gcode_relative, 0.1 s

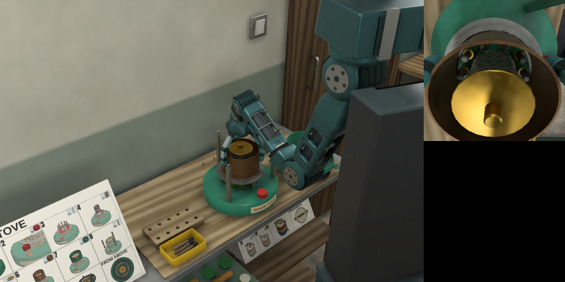R 482 117 181, 1 -1 -100, -100 10 -1, 126, tips 0 -73 153, 61 35 152, -61 36 152. Base. Camera -667 501 1008, 82 -20 -54, -26 -97 -3

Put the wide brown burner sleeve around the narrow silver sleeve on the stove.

G91 G1 X0.0 Y0.0 Z0.0 A0.0 B0.0 C0.0 S128.5
M100 (index) 0.3 1.2 -0.1
